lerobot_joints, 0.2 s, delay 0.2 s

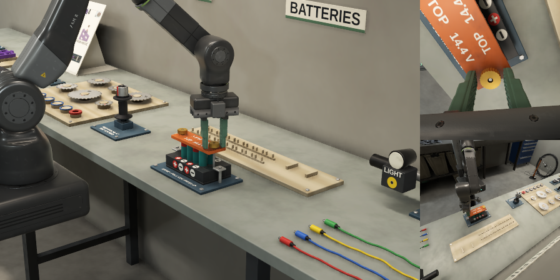R joints 17 38 95 0 47 97, 480 -194 107, 0 0 -100, 92 -40 0, 33. Torso joints 503. Camera -532 -1463 693, 58 74 -34, 79 -62 1
{"j1.pos": 16.5, "j2.pos": 38.2, "j3.pos": 94.6, "j4.pos": -0.4, "j5.pos": 47.3, "j6.pos": 97.4, "grip.pos": 30, "t1.pos": 503.1}

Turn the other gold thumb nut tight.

{"j1.pos": 16.5, "j2.pos": 38.2, "j3.pos": 94.8, "j4.pos": -0.5, "j5.pos": 46.9, "j6.pos": 46.3, "grip.pos": 30, "t1.pos": 503.1}
